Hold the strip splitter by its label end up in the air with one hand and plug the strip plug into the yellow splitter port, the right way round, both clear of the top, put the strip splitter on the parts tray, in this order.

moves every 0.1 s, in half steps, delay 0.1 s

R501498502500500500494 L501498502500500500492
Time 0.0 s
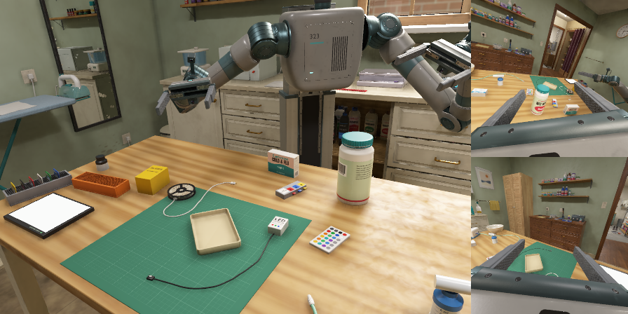C523 R463556478494514401401509507128e442581618 L623543482414516451450459576128e707600560

R513504490497496500500 L495500504499502498500
R529514472493488498493 L485504504498504497485
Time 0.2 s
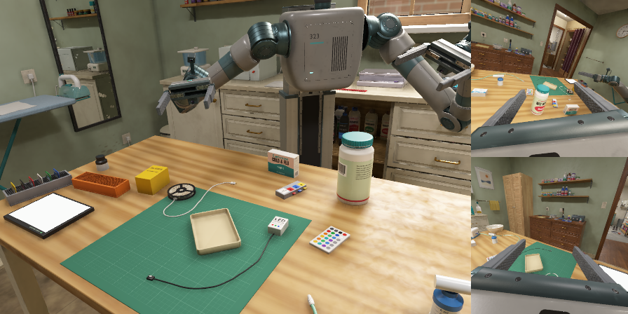C523 R463556478494515401401509507122e442581618 L623543482414516452450459576120e707600560

R550526447488478497500 L472510507496508495500
R570536427482468496495 L459516507497512492492
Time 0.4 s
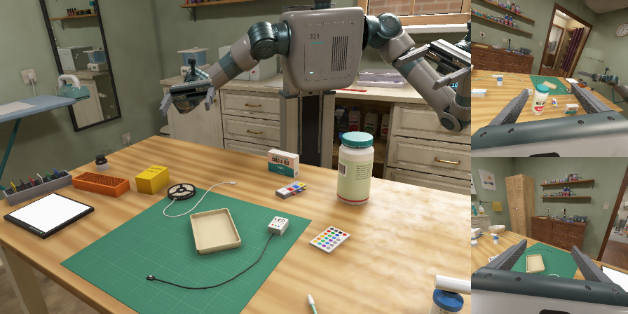C523 R465557476497513401401510504117e442582617 L622544483414516452450460577112e706600559

R582544420479460499500 L452518507495514491500
R587546423477456503494 L448520508494514489492
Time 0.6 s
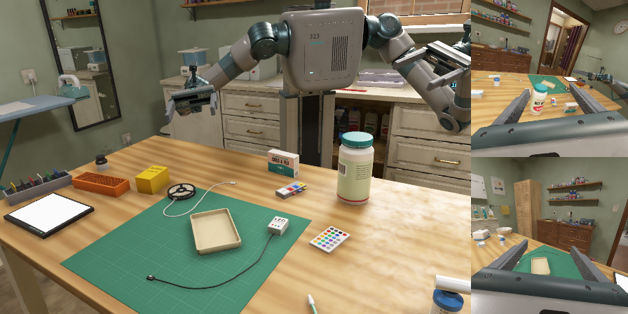C523 R470560470506508400401511495112e442583614 L619545483412517455452462579104e705600558

R587544433478454507500 L446520509493514488500
R585544443479454509495 L445520511493516488492
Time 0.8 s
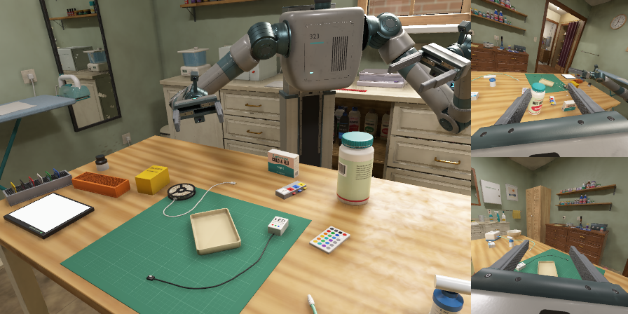C523 R477564463517502402402509483106e441584609 L614547483411519458454464581096e704600556

R581542454482454512500 L446520509493516488500
R575542463484454515494 L448520508494516489491
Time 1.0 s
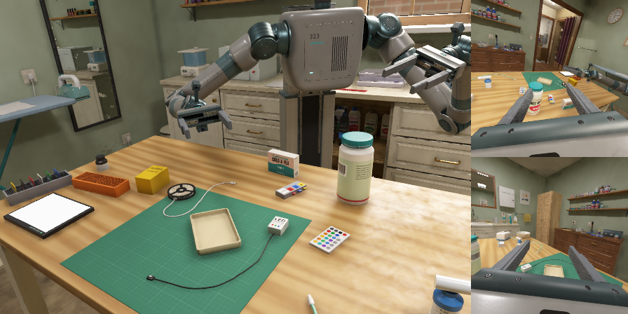C523 R483567458529497404405505471101e438581604 L610549484410521461456468584088e702600554

R570538473486454518500 L449520510494516489500
R566538481489454521495 L447520511494516489492
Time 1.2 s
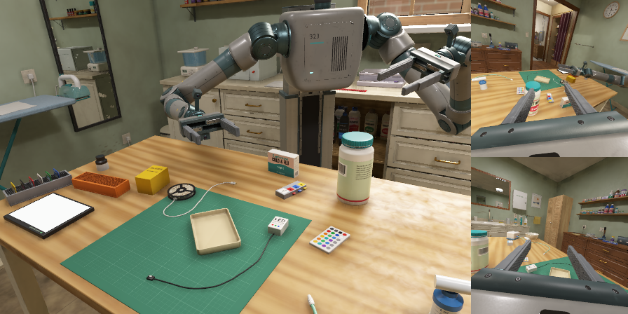C523 R489571455541494409409500459095e435577599 L606550484409523465459470586079e700600551

R563536489491454525500e451392403 L449520510494514489500
R559536494494456525494e460392401 L449520510494514489492
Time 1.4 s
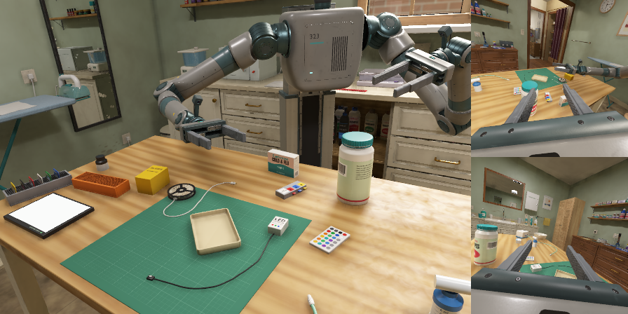C523 R493573454549494413413495451090e431570592 L602552485409525468461472588071e698599549

R556534499495456527500e469392400 L447520511494516489500
R552532505497456525495e480406407 L449520510493516488492
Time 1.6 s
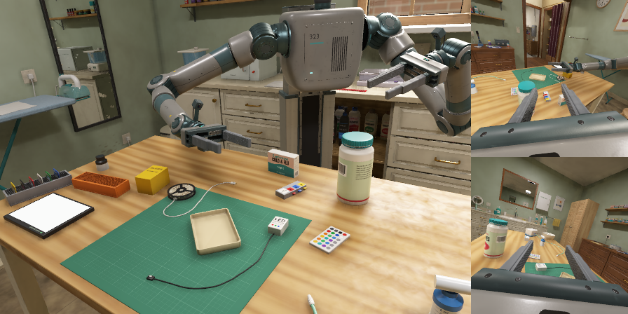C523 R499577453562496422422487439084e428562584 L597554485408528471464475590063e696599547

R547532508498456527500e490428416 L449520510493516488500
R543532512500458528494e498452430 L448520508494516489491
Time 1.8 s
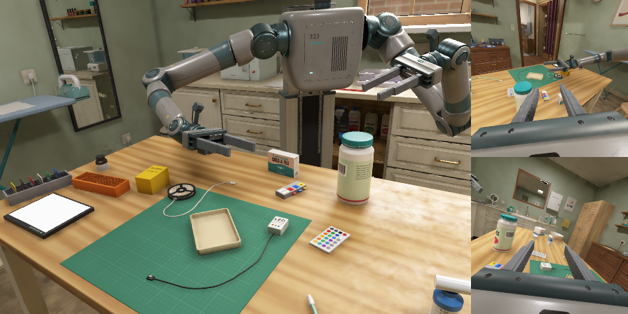C523 R503579452569499428428483432079e426555577 L594555486408530474467477592055e694599545

R540532515502458529500e505470435 L448518508494514489500
R539532517505458529495e510486441 L447520511494514489492
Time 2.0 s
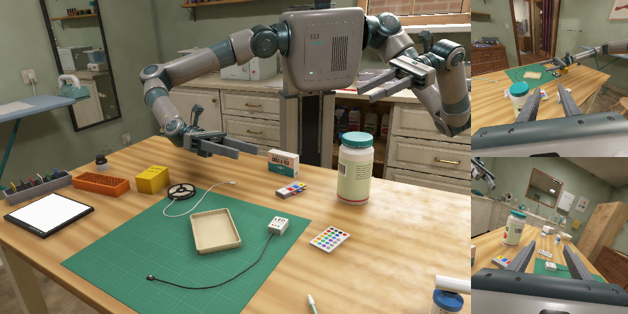C523 R507582453578505438441476423073e425550571 L589557486408533478471480594046e692598542

R539532517505458529500e514498440 L447520511494514489500
R538532519507456528494 L449520510494516489492
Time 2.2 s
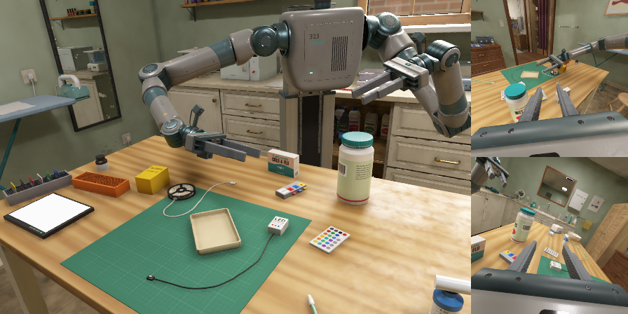C523 R510584454584511447452473417068e426549567 L585559487408535481474483595038e689598540

R536534517507456528500 L449520510493516491500
R535534518508456527500 L451522508493516488497
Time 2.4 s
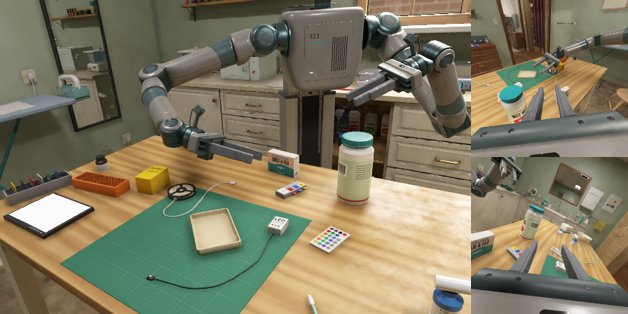C523 R513587455589518458464471411062e427549562 L580560488408537485478485596030e687597537

R532532518510458528500 L451520508493516488500
R532532518510458528500 L449520510493516488500
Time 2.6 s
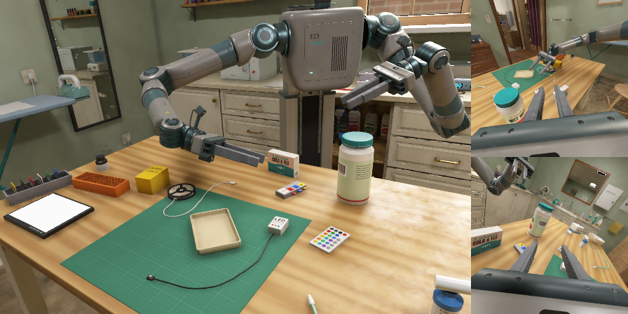C523 R515590457592525469476471407062e429551558 L576562488409540488481487597027e684596535

R531530516510458528500 L449520510494514489500
R531530516510456525497 L449520510494514489500e455492472
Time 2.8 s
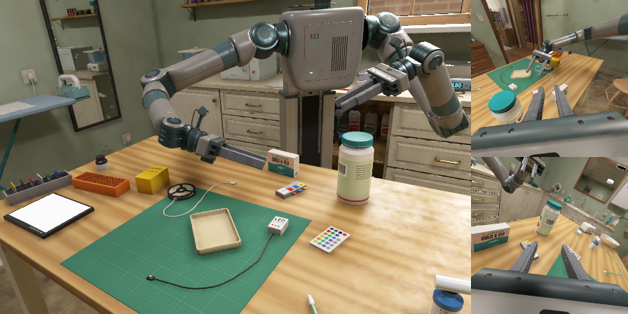C523 R517592457592531477486472405062e431552553 L573564488410542490484489598027e681595533

R530530515511456524497 L451520508494514489500
R530530515511456524500 L451520508494516489500
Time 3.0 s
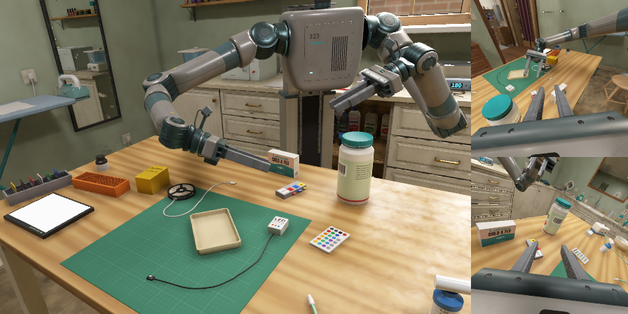C523 R520595459592539492502475403059e434554547 L568566489411545494489491599027e678594530

R528530513513456523500 L449520507493516491500
R527528512513456523500 L449520510493516488500
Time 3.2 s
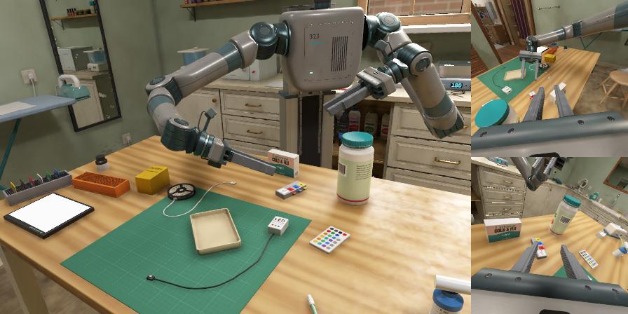C523 R522598460590544504515478404059e438556540 L564567490412547497493493600027e675594528

R527528512513456523500 L451520508493514488500
R526528510513456523500 L449520510493514488500
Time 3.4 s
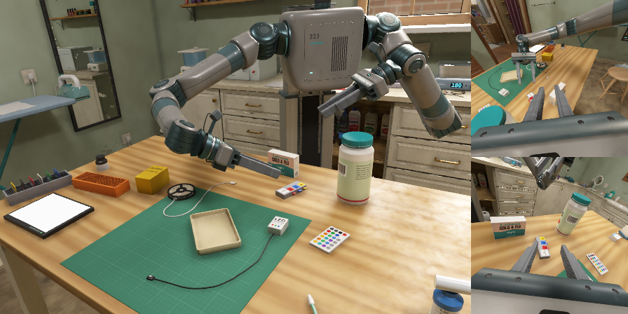C523 R524600460587548513525482405059e443558533 L561569490413549499496495600027e672592526

R525526509515458522500 L452520507494514489500
R523522507513460520500 L455518508495514491500
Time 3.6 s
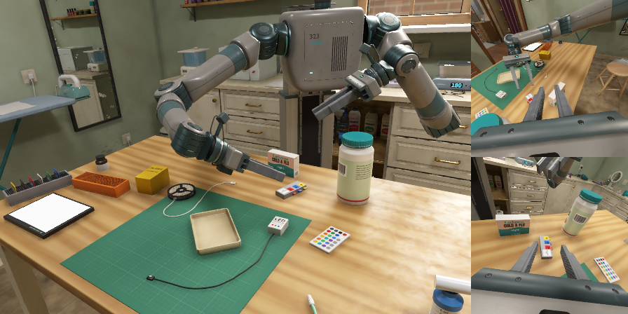C523 R526603461580553528539488409059e448559526 L556571491415553502501497600027e669591524

R519518505512466516500 L462514507494512492500
R517514505510472513500 L469510506495510494500
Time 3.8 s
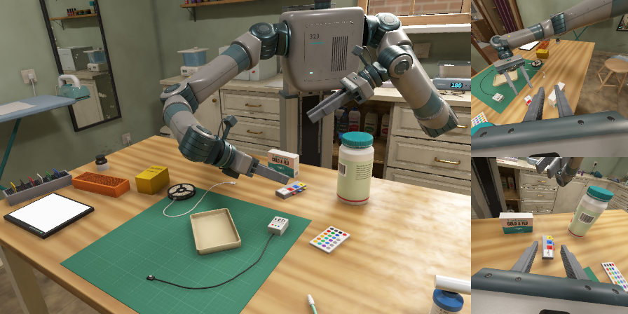C523 R528605461574555538549494413059e454560519 L552573491417555505504498600027e665590522

R511510504507480509500 L479508506
hold
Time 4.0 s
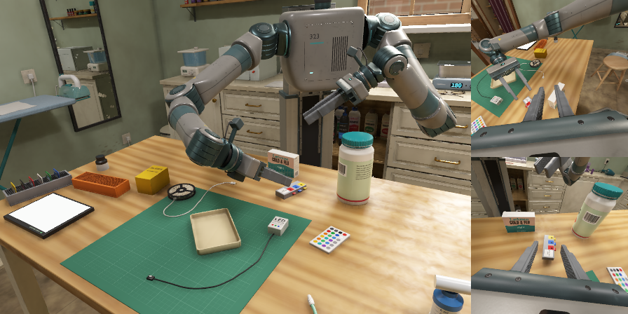C523 R528606461570556544555498416059e459560514 L550573491418556506507499600027e663588521

hold
hold
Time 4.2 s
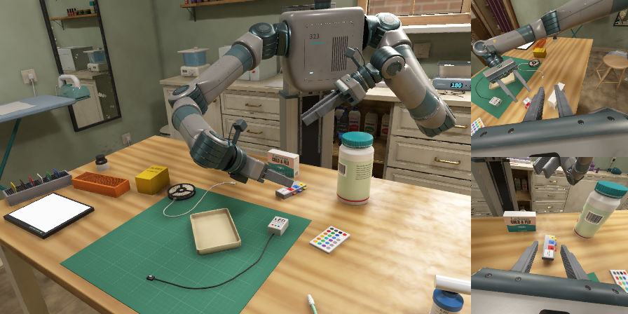C523 R529606462567557548558500419059e462560512 L549574491418557507508500600027e662588520

R502498503498500501500
hold
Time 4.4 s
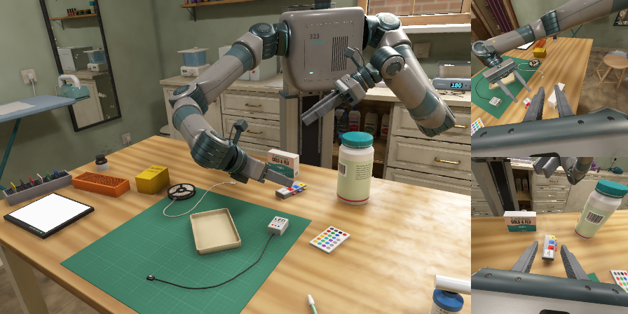C523 R529606462566557548559500419059e463560511 L549574491418557507508500600027e662588520

hold
hold
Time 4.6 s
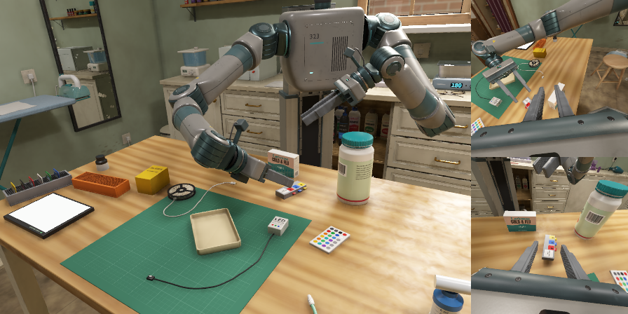C523 R529607462566557548559500419059e463560511 L549574491418557507508500600027e662588520

hold
R501496504
L504496505
R502494506
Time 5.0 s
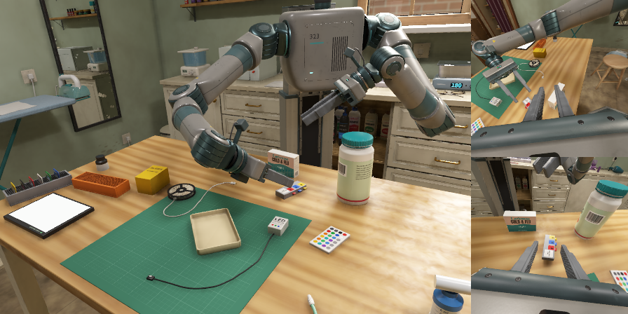C523 R529606462566558548559500419059e463560512 L549574491418557507508500600027e662588520

hold
R502496503
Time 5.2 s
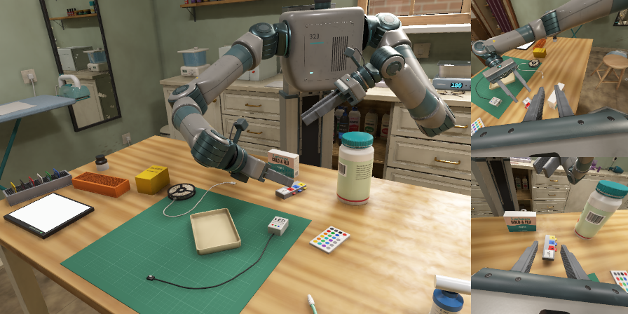C523 R529606462566558548559500419059e462559512 L549574492418557507508500600027e662588520

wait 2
R507508505
R512522506
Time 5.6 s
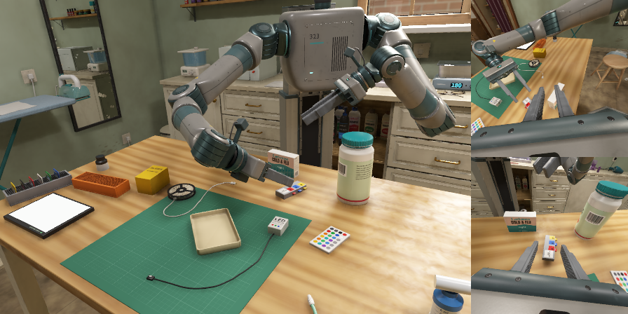C523 R529606462566558548559500419059e462559512 L549574492418557507508500600027e662588520

R513538507
R513546507499498498500
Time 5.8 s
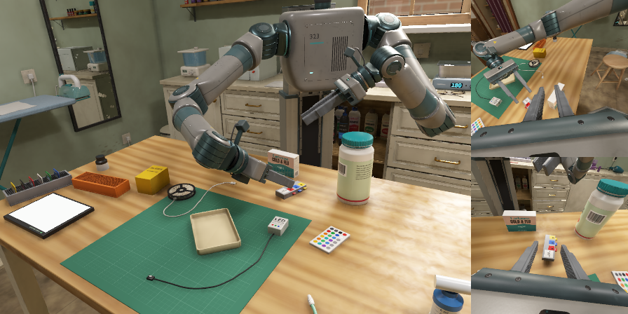C523 R530608462566558548559500419059e462560512 L549574492418557507508500600027e662588520

R509542505
R505534503
